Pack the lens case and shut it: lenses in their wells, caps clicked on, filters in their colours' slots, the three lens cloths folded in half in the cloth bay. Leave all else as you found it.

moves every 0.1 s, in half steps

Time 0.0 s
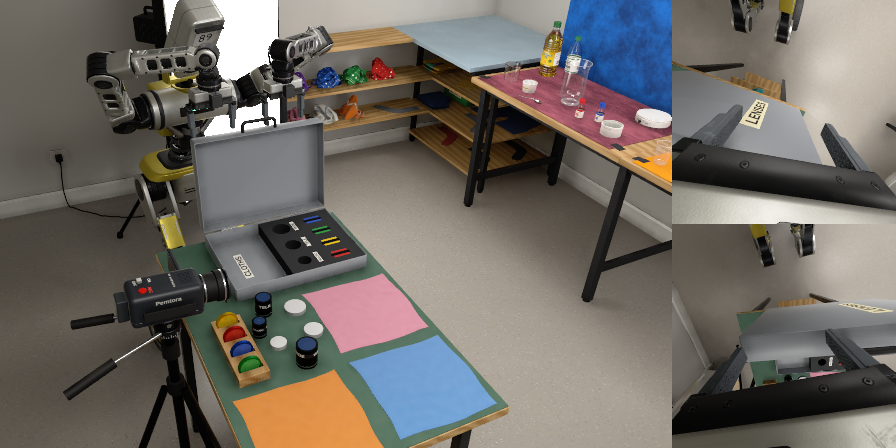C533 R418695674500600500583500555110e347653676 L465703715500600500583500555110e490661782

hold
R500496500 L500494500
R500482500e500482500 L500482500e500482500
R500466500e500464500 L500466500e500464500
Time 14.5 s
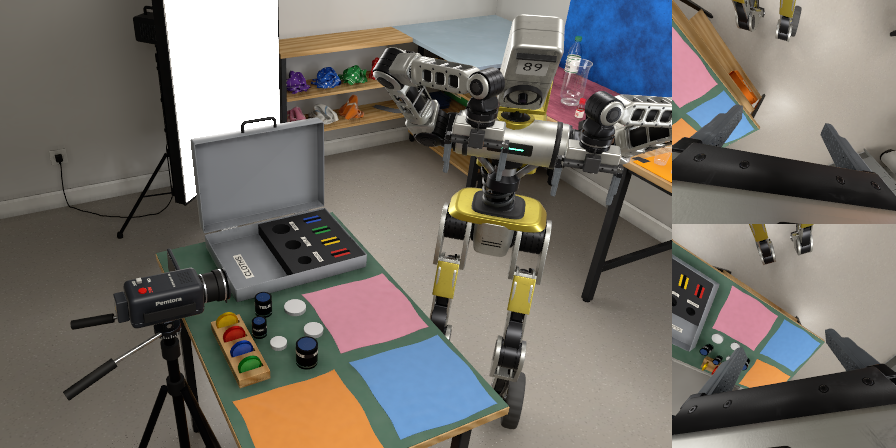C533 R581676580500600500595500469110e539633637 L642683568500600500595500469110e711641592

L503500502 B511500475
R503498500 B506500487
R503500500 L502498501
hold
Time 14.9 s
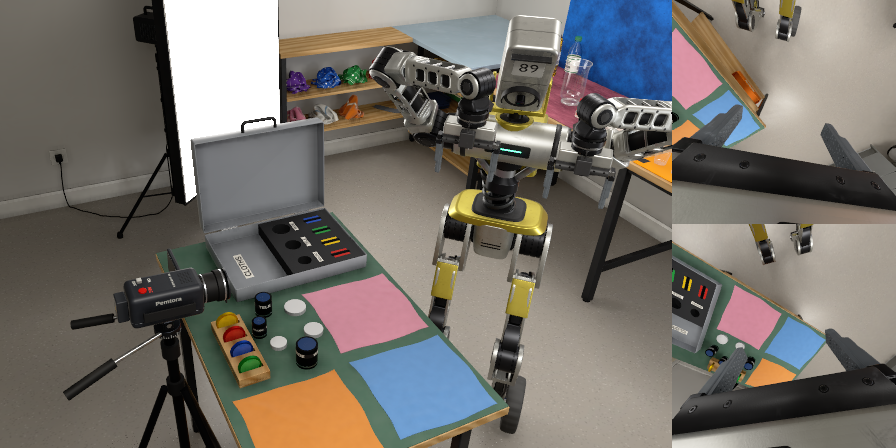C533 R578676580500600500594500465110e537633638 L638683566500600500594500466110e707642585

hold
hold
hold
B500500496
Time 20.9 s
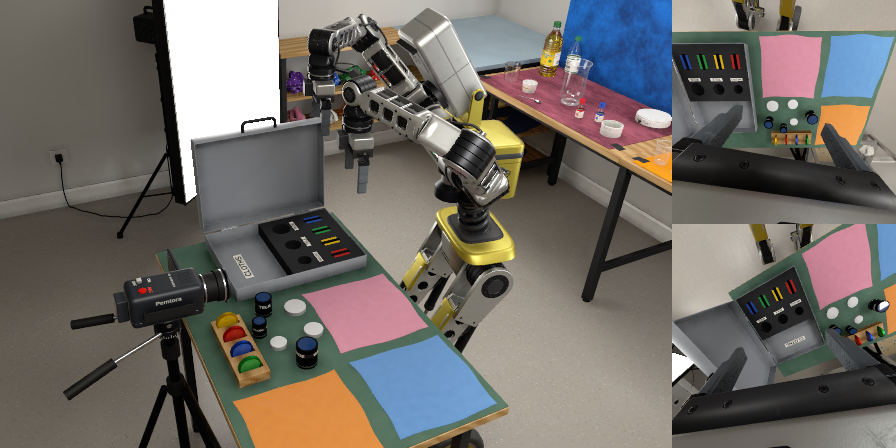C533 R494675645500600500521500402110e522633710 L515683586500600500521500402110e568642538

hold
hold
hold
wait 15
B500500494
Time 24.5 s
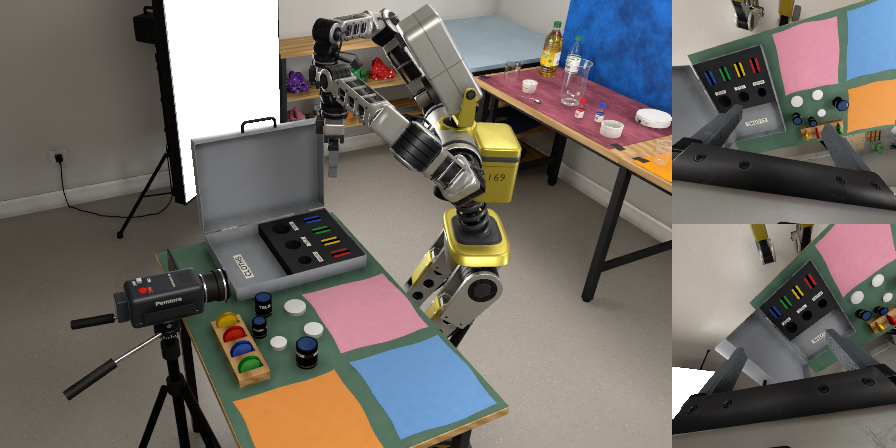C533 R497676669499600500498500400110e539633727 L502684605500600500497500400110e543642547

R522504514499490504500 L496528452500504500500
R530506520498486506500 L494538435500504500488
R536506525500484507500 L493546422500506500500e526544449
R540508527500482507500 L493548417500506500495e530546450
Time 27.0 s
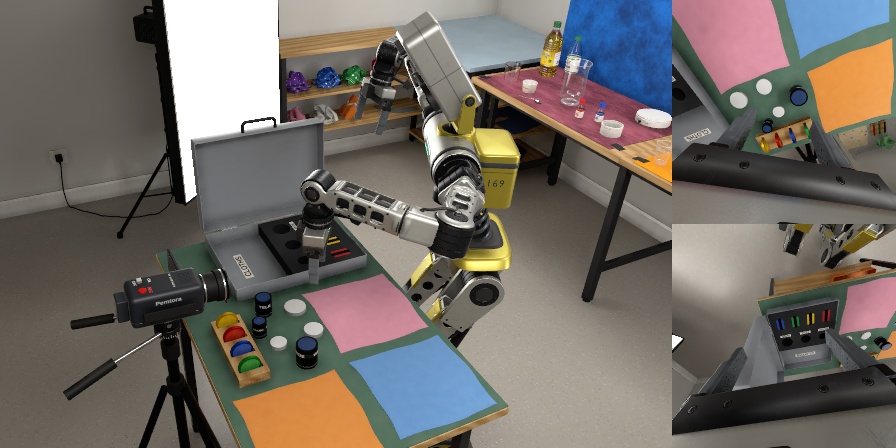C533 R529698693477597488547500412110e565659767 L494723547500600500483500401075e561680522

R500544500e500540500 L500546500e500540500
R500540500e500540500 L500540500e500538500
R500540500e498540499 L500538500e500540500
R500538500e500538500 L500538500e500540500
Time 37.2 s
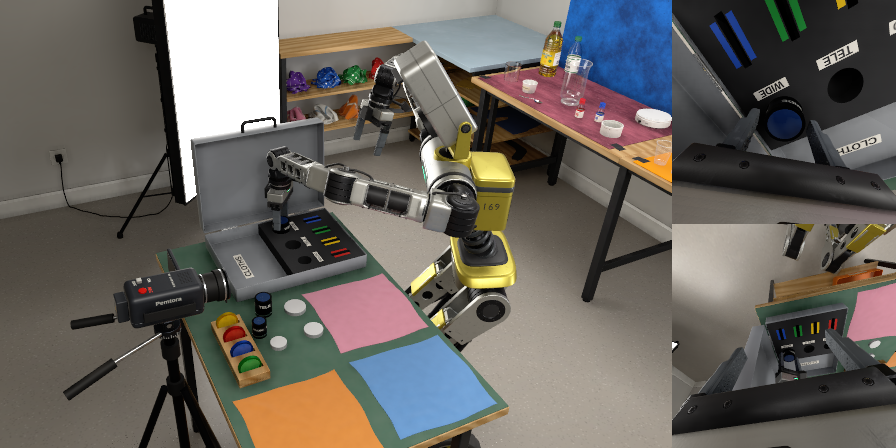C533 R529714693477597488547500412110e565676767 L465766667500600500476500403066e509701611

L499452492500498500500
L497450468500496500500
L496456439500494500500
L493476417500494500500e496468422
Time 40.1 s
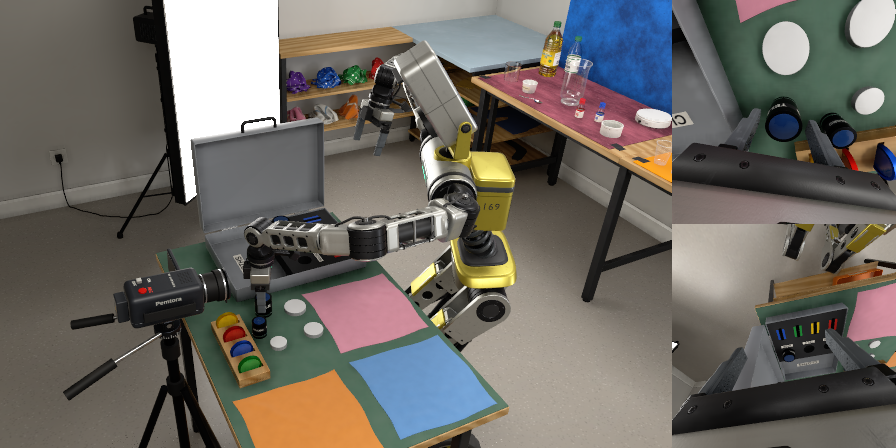C533 R529714693477597488547500412110e565676767 L458773580500600500502500400063e521701549

L502500501500500500460
L500500500500500500460
L500500500500500500490
L500500500500500500490
L500500500500500500490
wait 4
L500488500e502488501
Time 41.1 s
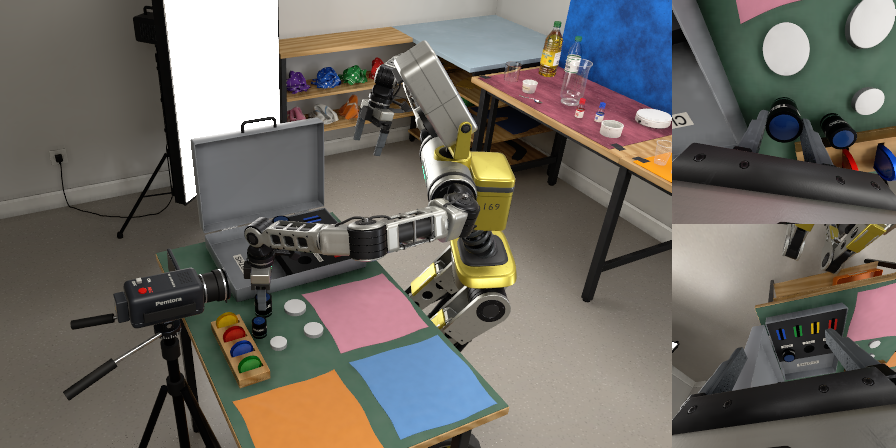C533 R529714693477597488547500412110e565676767 L459773580500600500502500400044e521701549

L500472500
L499450502
L500438503
L503430520
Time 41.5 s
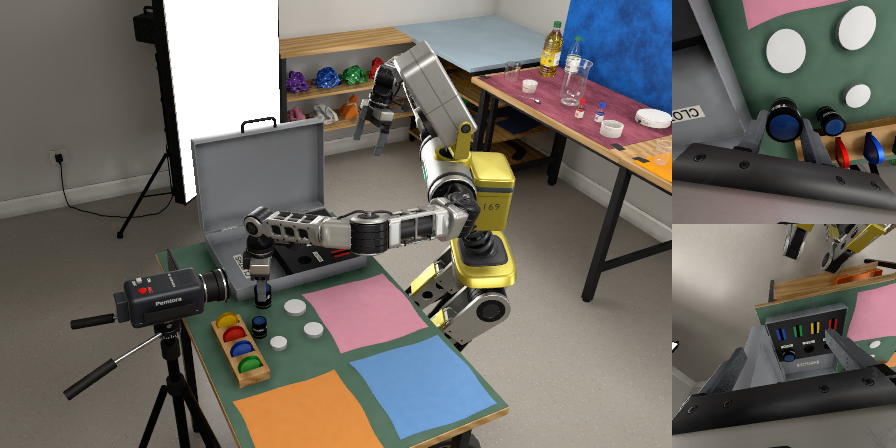C533 R529714693477597488547500412110e565676767 L459764580500600500502500400044e522696549

L510432540
L517456568500502500500
L522482587501504498500e486482529
L525498594501504498500e480486537
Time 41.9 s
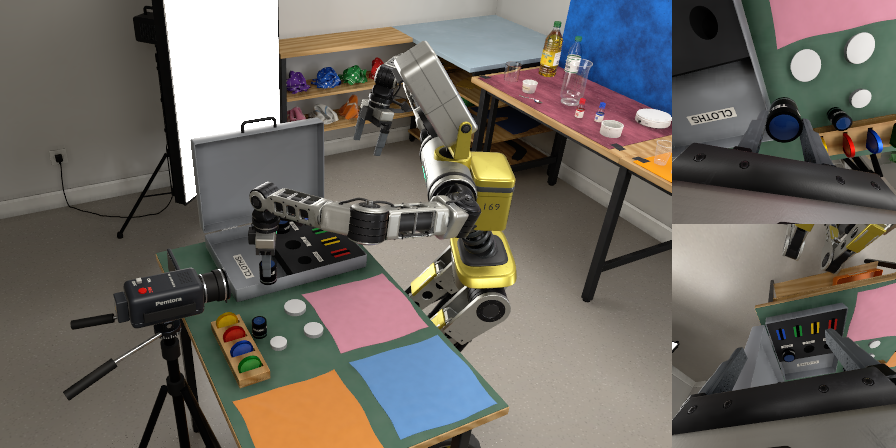C533 R529714693477597488547500412110e565676767 L462754594500600500500500400044e521691553

L523500595500504500500e480488540
L525500596500504500500e479490544
L525500596500504500500e478492549
L523500595502504501500e479492552
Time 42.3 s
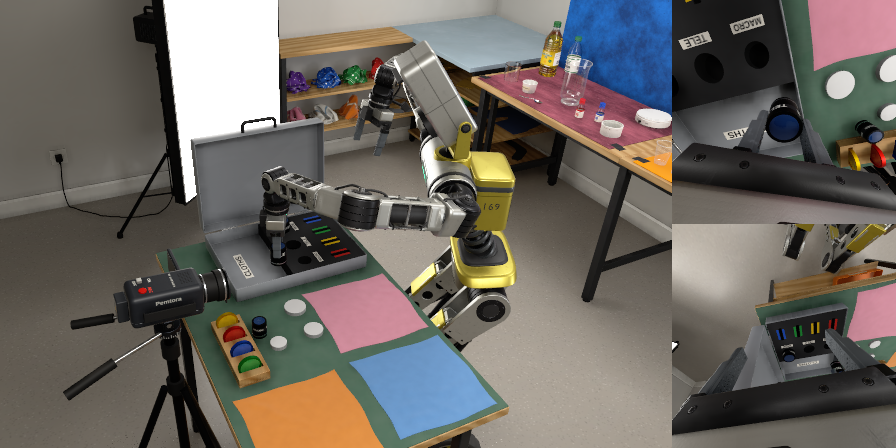C533 R529714693477597488547500412110e565676767 L467755615500600499498499400044e516689563

L523500595503504500500e481492556
L523498592501504498500
L523500590
L519504574500502500500
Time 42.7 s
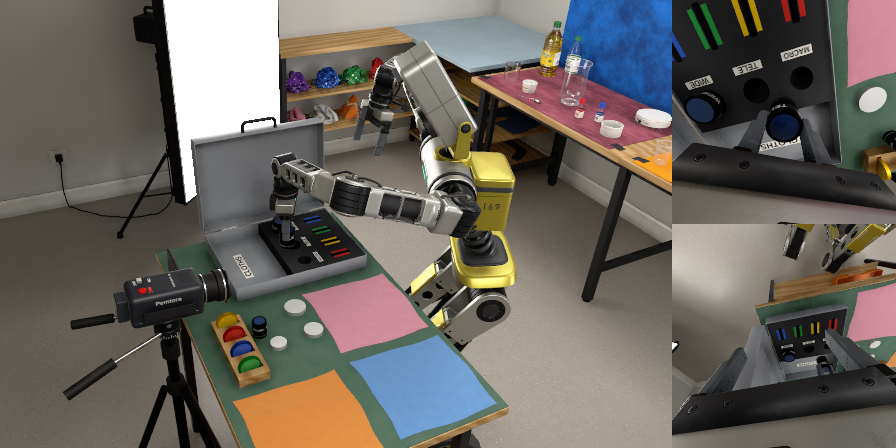C533 R529714693477597488547500412110e565676767 L472755635501600500495500400044e512688576

L514508558502502501500
L510514540502502501500
L506520525
L504522515
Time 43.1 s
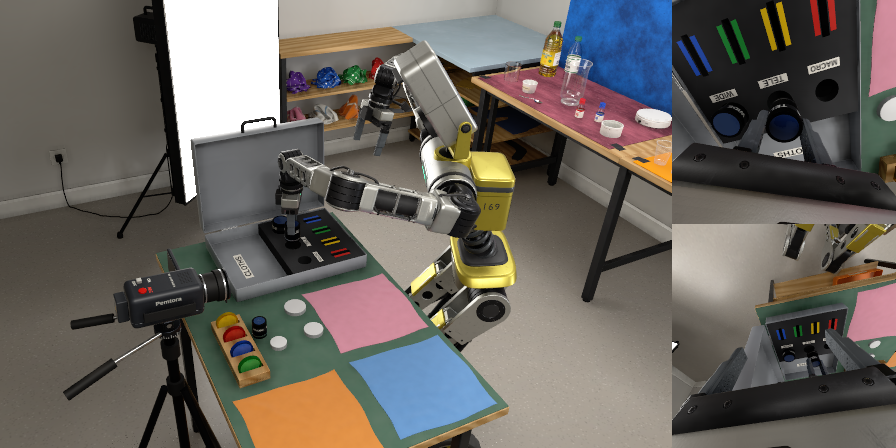C533 R529714693477597488547500412110e565676767 L475758645500600500494500400044e510690583

L502520511
L501512506
L500506500
hold
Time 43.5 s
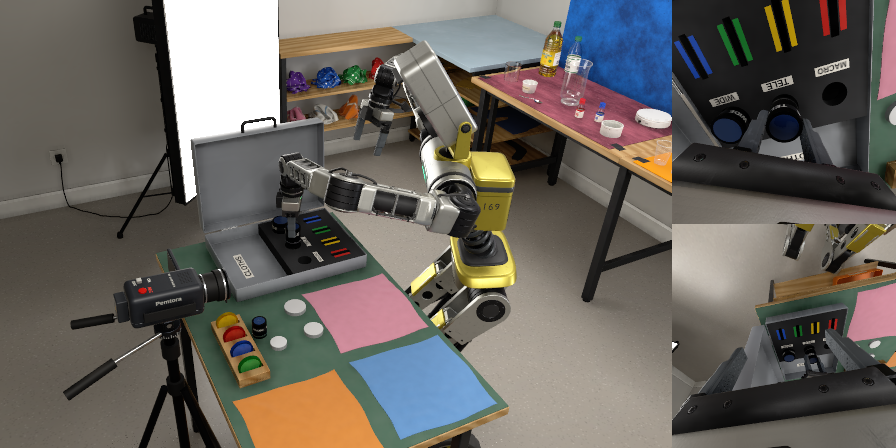C533 R529714693477597488547500412110e565676767 L475761646500600500494500400044e509691584

hold
L500498500
hold
L500500500
L500508500
L500516500
L500520500
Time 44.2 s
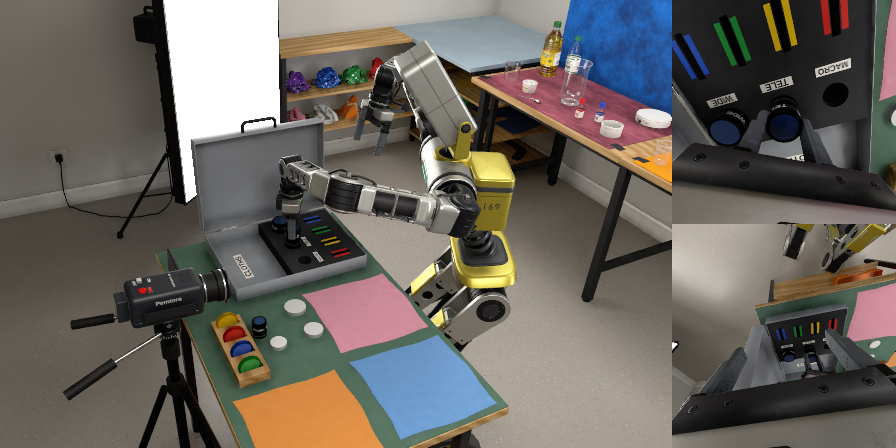C533 R529714693477597488547500412110e565676767 L475763646500600500494500400044e509692584

L500522500
L502524501
L502524501
L500520500
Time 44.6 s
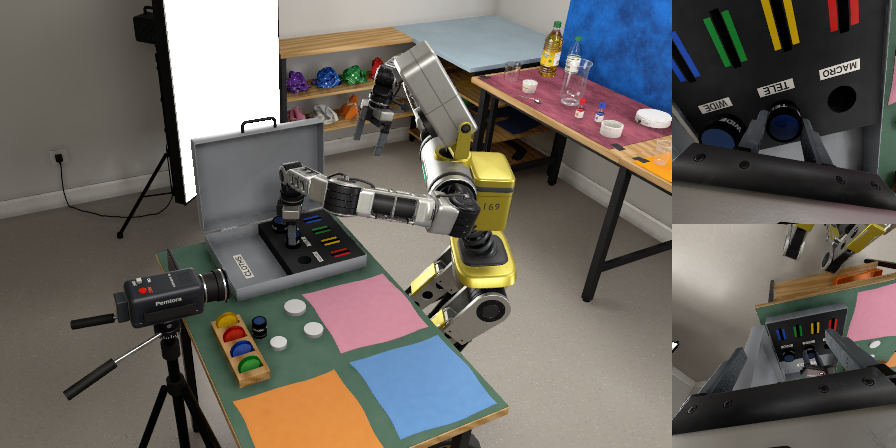C533 R529714693477597488547500412110e565676767 L475768646500600500494501400044e508695584

L501516498
L501510498
L500504500
hold
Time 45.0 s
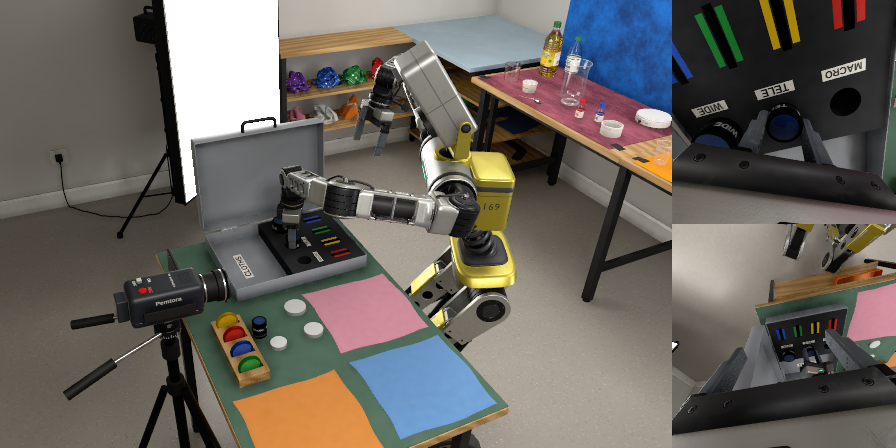C533 R529714693477597488547500412110e565676767 L475770646500600500494500400044e508696585

hold
L500500500500500500514
hold
hold
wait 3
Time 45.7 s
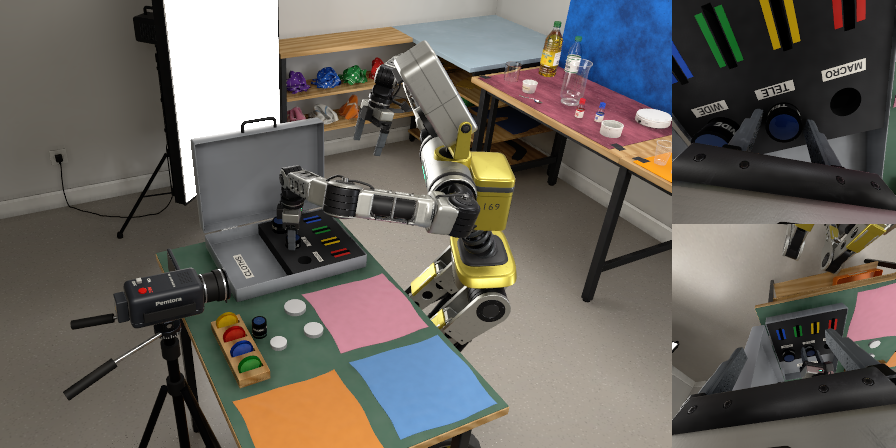C533 R529714693477597488547500412110e565676767 L475770646500600500494500400058e508696585

L500488500
L500472500
L500458497
L497452490e509470492
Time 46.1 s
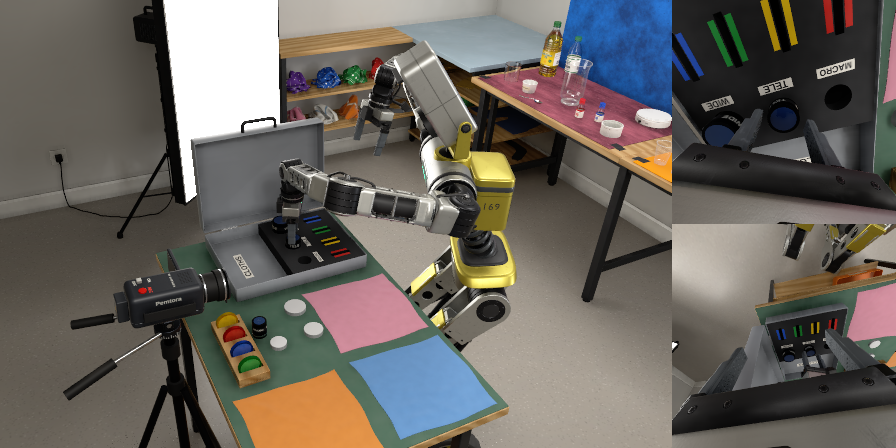C533 R529714693477597488547500412110e565676767 L475764646500600500494500400058e509693584

L492452467500498500500
L487460438500496500500
L483476417500494500500
L481494406500494500500
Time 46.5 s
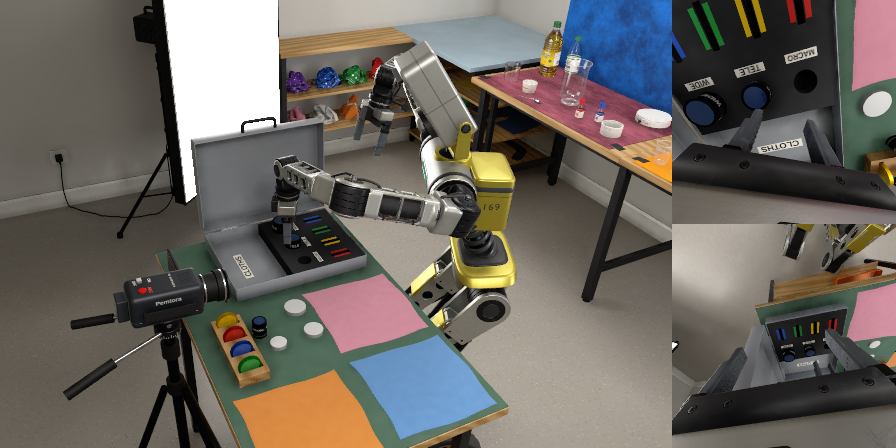C533 R529714693477597487547500412110e565676767 L472757631500600501497501400058e512689574

L481502403500494500500
L481502403498494499500e524502438
L481502403498494499500e525500444
L481502403500492500500e526504445
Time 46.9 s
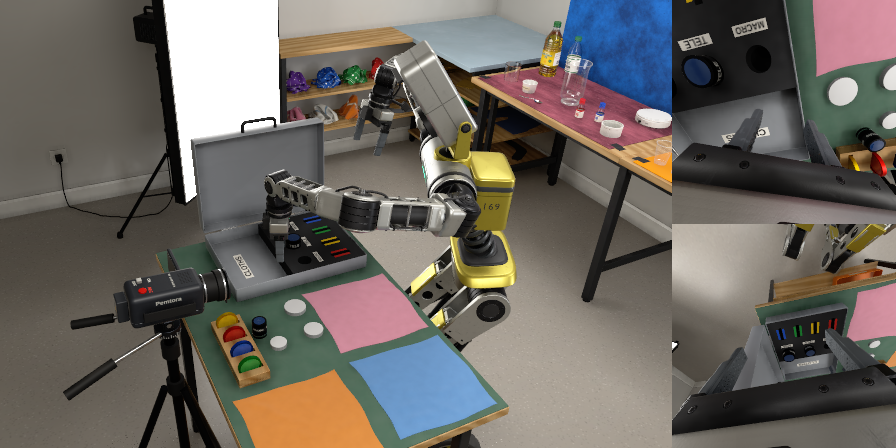C533 R529714693477597487547500412110e565676767 L468757610500600501502501400058e517690560

L482504401500492500500
L481504403498494499497
L481502403498494499500
L481502403499494502500
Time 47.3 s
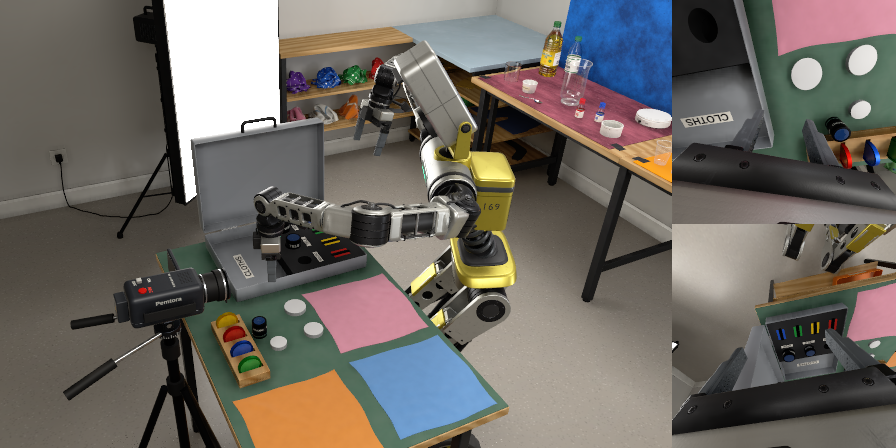C533 R529714693477597487547499412110e565676767 L464758589500600500507500400055e522692550

L479502402499494502500
L481502403500492500500e518504476
L481506403500492500500
L481514408499494502500
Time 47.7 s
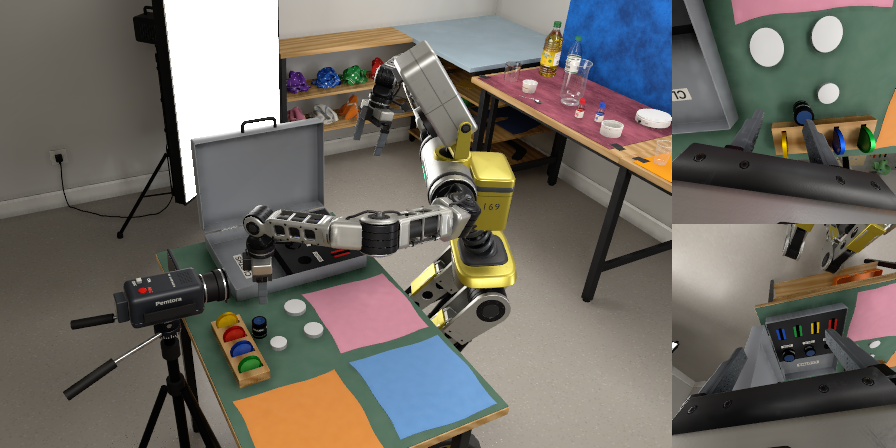C533 R529714693477597487547500412110e565676767 L459759567500600501512501401055e527694544

L486538432498496499500
L492556461
L496556485
L499544494
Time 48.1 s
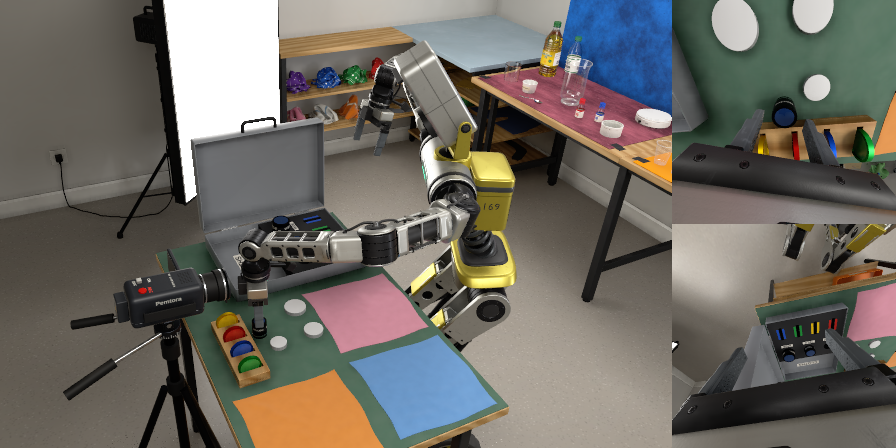C533 R529714693477597488547500412110e565676767 L458769559501600500513500401055e526700543

L500534500
L499528502
L499516502
L500506500
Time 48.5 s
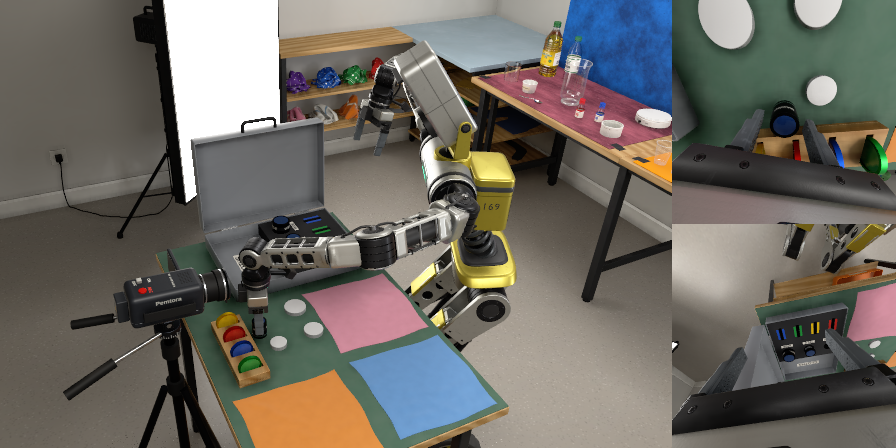C533 R529714693477597488547500412110e565676767 L458774560500600500513500401055e526702543

hold
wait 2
L500500500500498500460
L500500500500498500460
L500500500500500500460
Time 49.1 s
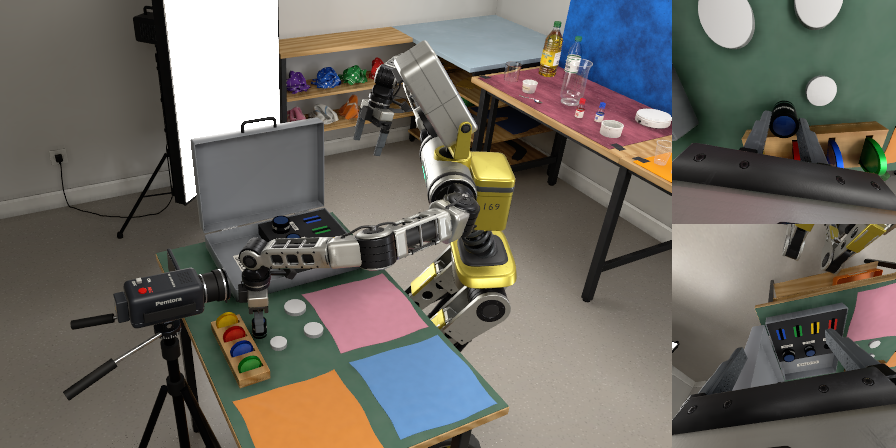C533 R529714693477597488547500412110e565676767 L458774559500600500514500401036e526702543

L500500500500500500490
L500500500500500500490
L500500500500500500490
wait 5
L500486500
L500470500
L499450502
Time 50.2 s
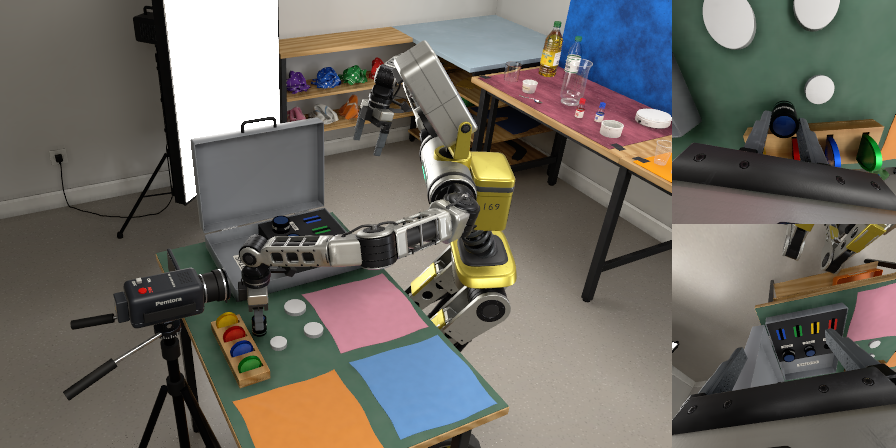C533 R529714693477597488547500412110e565676767 L458771559500600500514500401036e526701542

L502436504
L509430524
L520434547500502500500e510464500
L529460572e508468503
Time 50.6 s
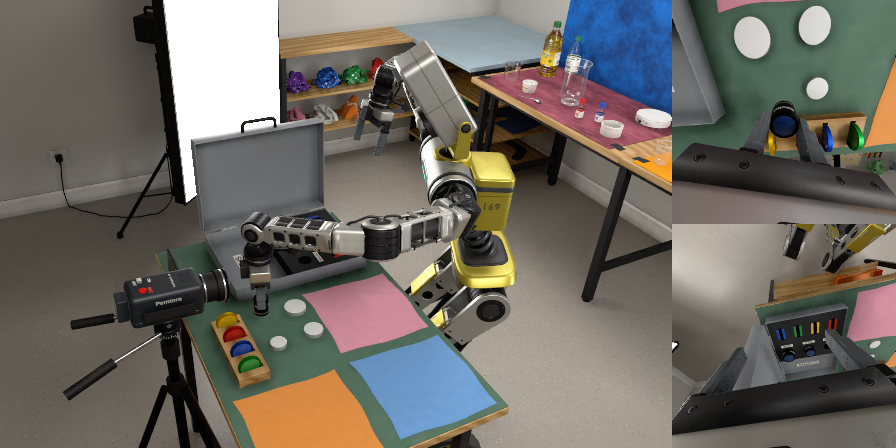C533 R529714693477597488547500412110e565676767 L460757565500600500513500401036e528695542

L535486586e501482506
L537500593500502500500e494486511
L538500596
L538500596
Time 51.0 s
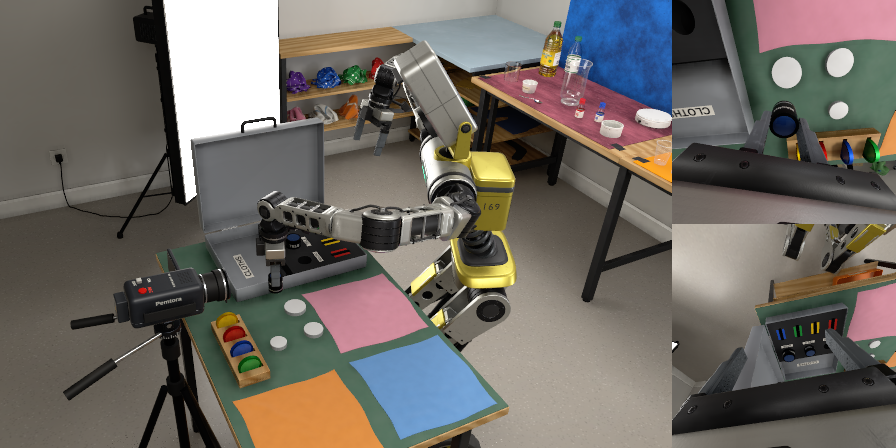C533 R529714693477597488547500412110e565676767 L468756584500600499512499401036e527691544

L538500596
L538500596502502501500
L537500593e477486538
L537500593e476482545
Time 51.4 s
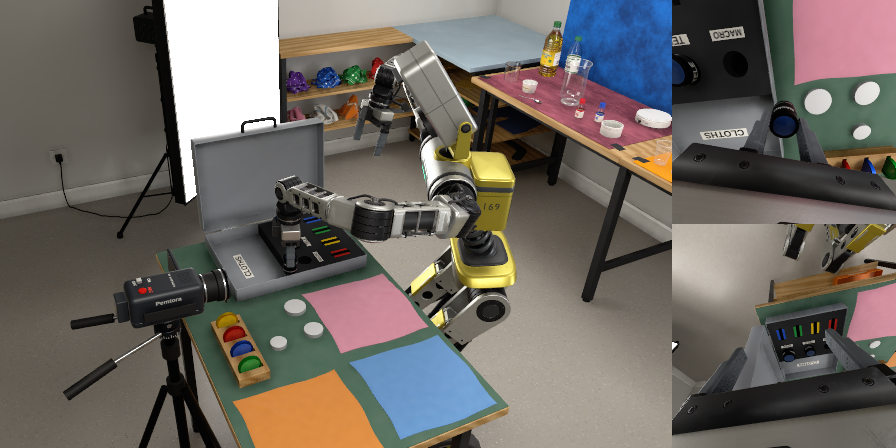C533 R529714693477597488547500412110e565676767 L476756605499600500511500401036e523688551

L537500590501502498500e476482549
L531502578e476492545
L523508562e481494538
L515516544e486500529
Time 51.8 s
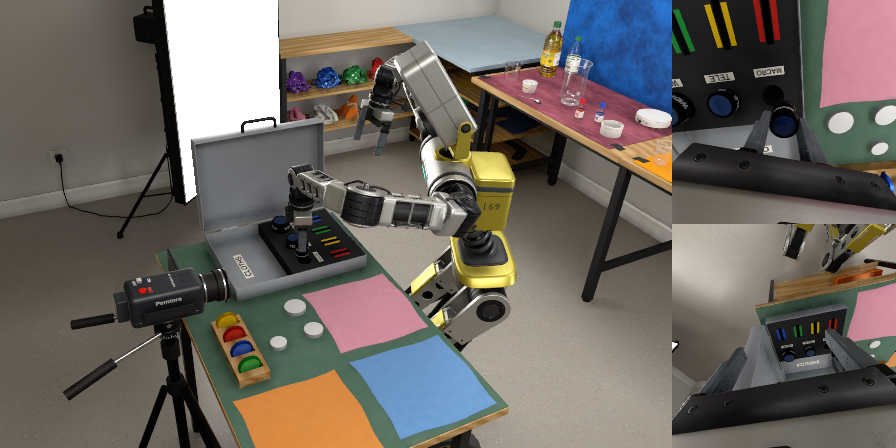C533 R529714693477597488547500412110e565676767 L483757622500600500511500401036e518686561

L508520529e488508519
L505522516
L503520510
L501514506
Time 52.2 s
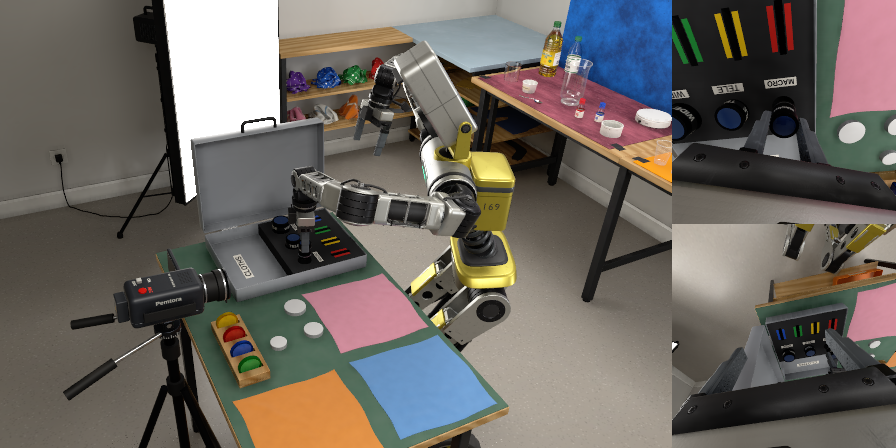C533 R529714693477597488547500412110e565676767 L484761627500600500511500401036e515688564

hold
hold
hold
L501508498
L501516498
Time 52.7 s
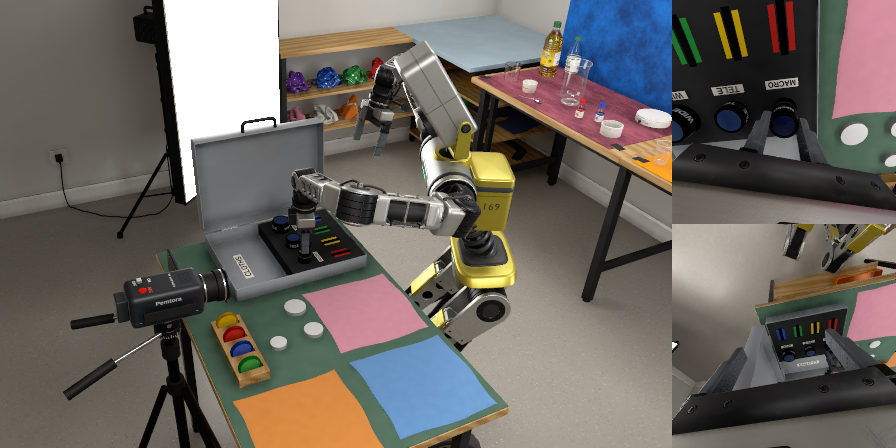C533 R529714693477597488547500412110e565676767 L484762627500600500511500401036e515688565

L500522500
L500524500
L500524500
L502524501
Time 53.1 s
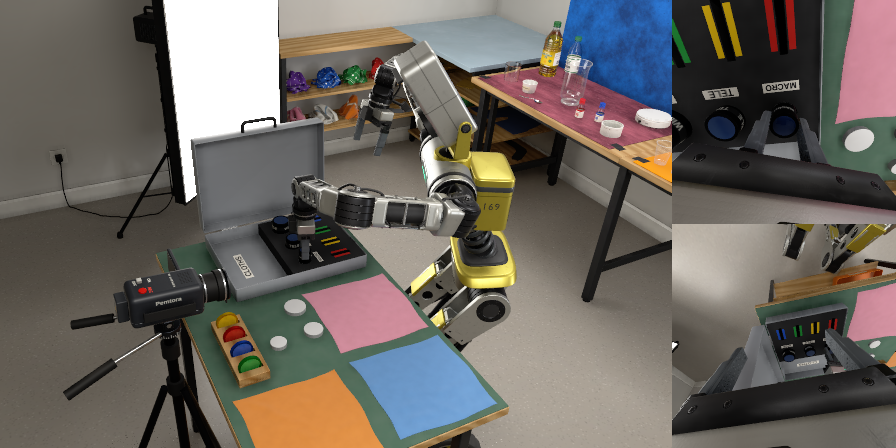C533 R529714693477597488547500412110e565676767 L484768627500600500511500401036e514691565

L502522501
L500518500
L500510500
L500504500
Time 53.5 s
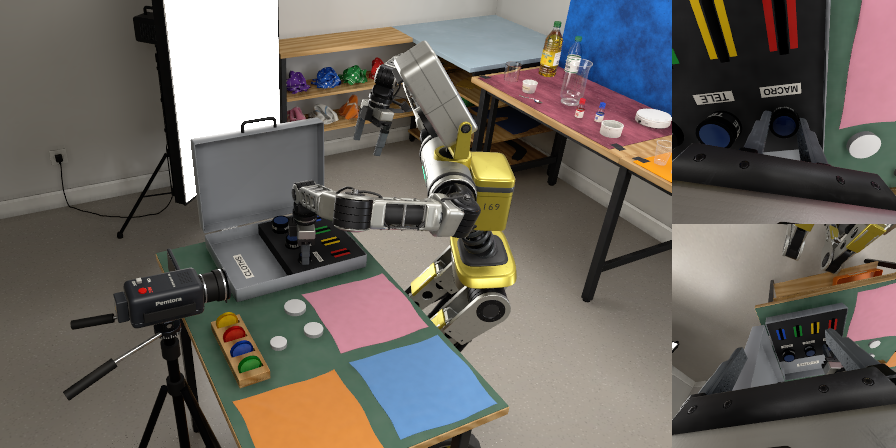C533 R529714693477597488547500412110e565676767 L485771627500600500510500401036e514693565

hold
hold
L500500500500500500516
hold
hold
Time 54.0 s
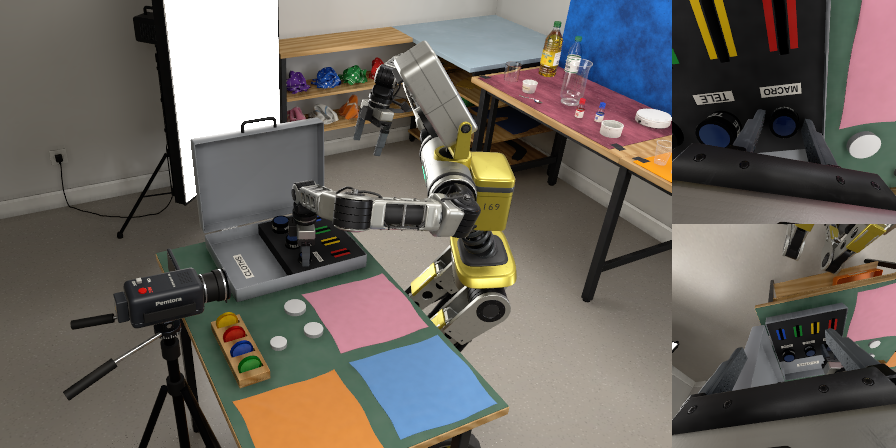C533 R529714693477597488547500412110e565676767 L485771627500600500510500401052e513693565

hold
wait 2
L500488500
L500474500
L500462497
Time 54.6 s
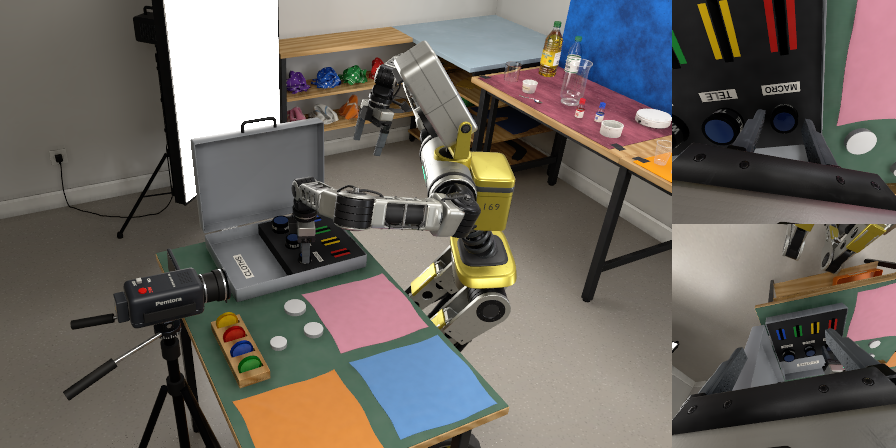C533 R529714693477597488547500412110e565676767 L485768627500600500511500401052e514692565

L498456489500502500506
L496462462500508500500e520480470
L492472434500512500511
L488490416500514500500
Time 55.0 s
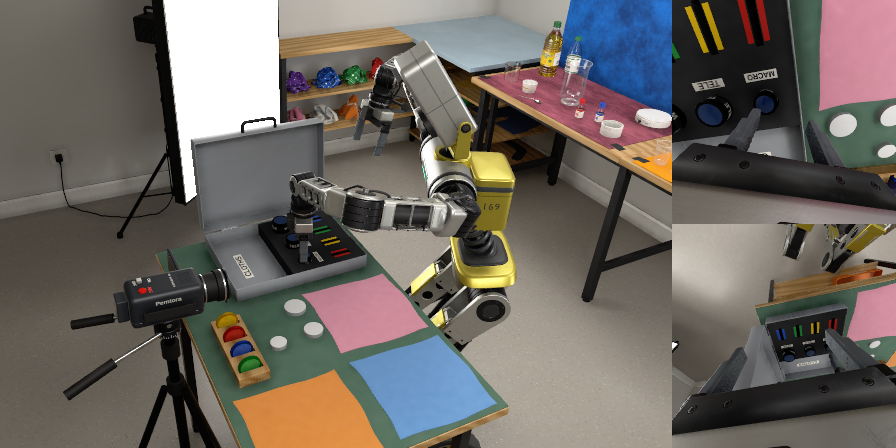C533 R529714693477597487547500412110e565676767 L483760617500600500504500400064e518688558

L487504408500516500507
L488510403500518500500
L489510404498518499506e539514444
L489514409498516499500e538512453
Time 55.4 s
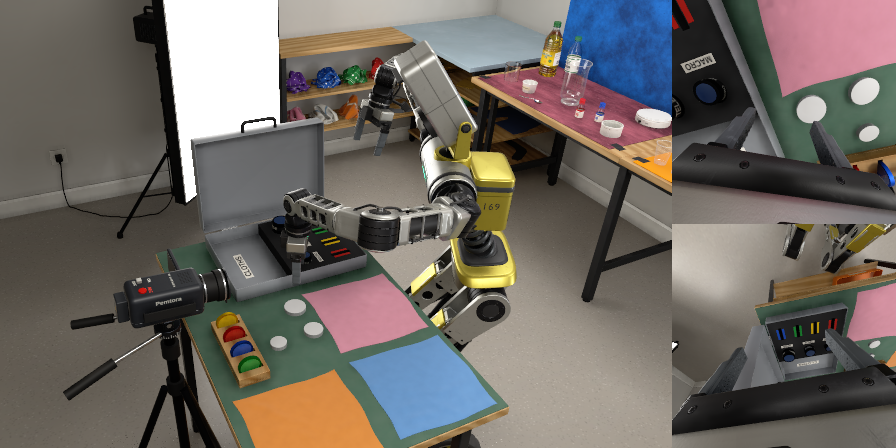C533 R529714693477597487547500412110e565676767 L481762596500600500491500400077e527692545

L488518416499514502500e534512461
L493530440499510502500e519520474
L495540466500506500500e507520488
L498542486
